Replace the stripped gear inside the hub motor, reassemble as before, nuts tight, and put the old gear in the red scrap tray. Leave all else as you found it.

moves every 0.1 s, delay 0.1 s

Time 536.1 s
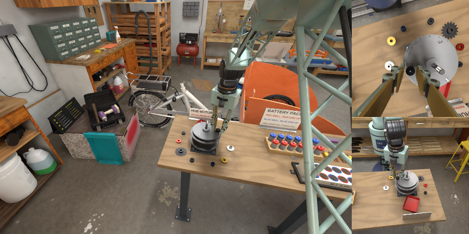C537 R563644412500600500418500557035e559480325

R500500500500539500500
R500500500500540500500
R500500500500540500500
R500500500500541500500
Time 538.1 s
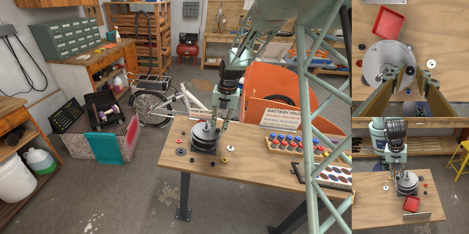C537 R563644412500600500591500459035e559480325

R500500500500540500500
R500500500500541500500
R500500500500541500500
R500500500500540501500
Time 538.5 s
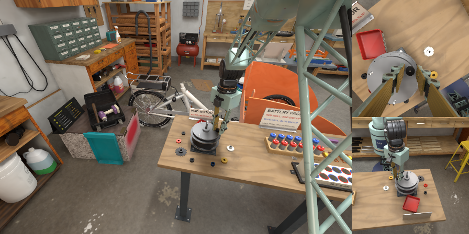C537 R563644412500600500551500414035e559480325

R500500500500540501500
R500500500500540500500
R500500500500540500500
R500500500500541500500
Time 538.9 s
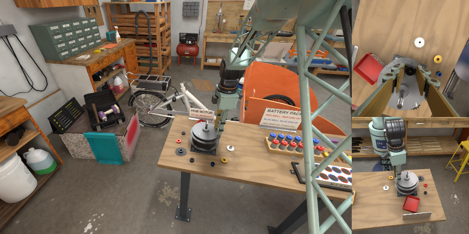C537 R563644412500600500492500400035e560480325

R500499500500539500500
R500500500500525500500
R500500500500509500500
hold
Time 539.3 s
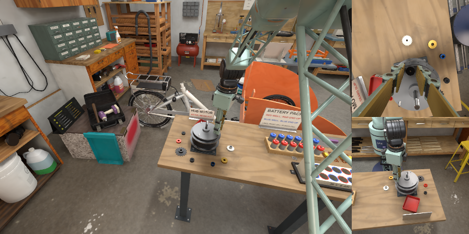C537 R563644412500600500443500418035e560480325

R500500500500499500465
hold
hold
hold
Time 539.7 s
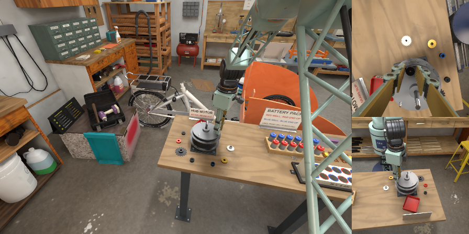C537 R563644412500600500443500418026e560480325

hold
hold
R500500500500498500500
R500500500500485500500
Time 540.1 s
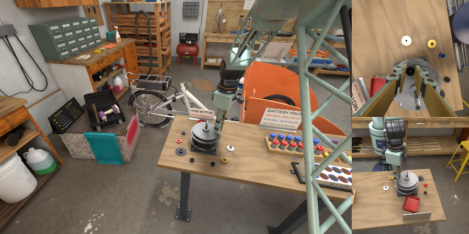C537 R563644412500600500443500418023e560480325

R500500500500469500500
R500500500500461500500
R500500500500460500500
R500500500500460500500
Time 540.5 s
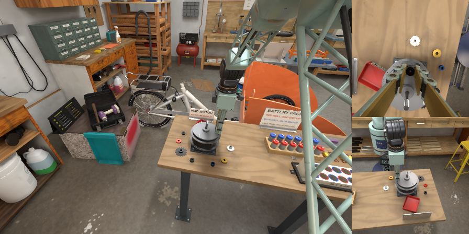C537 R563644412500600500485500401023e560480325

R500500500500459500500
R500500500500459500500
R500500500500460500500
R500500500500460500500
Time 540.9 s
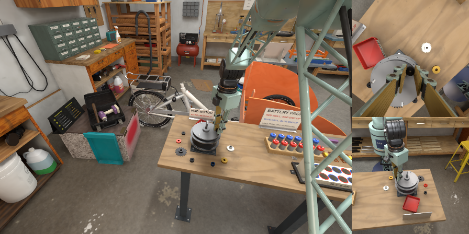C537 R563644412500600500545500411023e560480325

R500500499500460500500
R500500499500459500500
R500500499500459500500
R500500499500460500500
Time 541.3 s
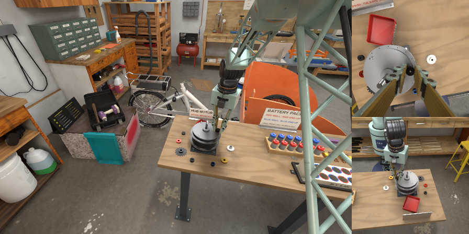C537 R563644412500600500588500453023e559480325

R500500499500460500500
R500500499500460500500
R500500499500460500500
R500500499500460500500
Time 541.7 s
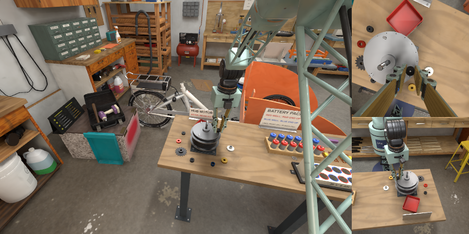C537 R563644412500600500599500512023e559480325

R500500499500459500500
R500500499500459500500
R501500499500460500500
R501500499500460500500
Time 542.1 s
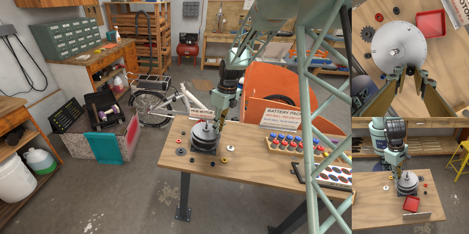C537 R562644412500600500574500567023e559480325

R501500499500460500500
R500500500500460500500
R501500500500459500500
R501500500500459500500
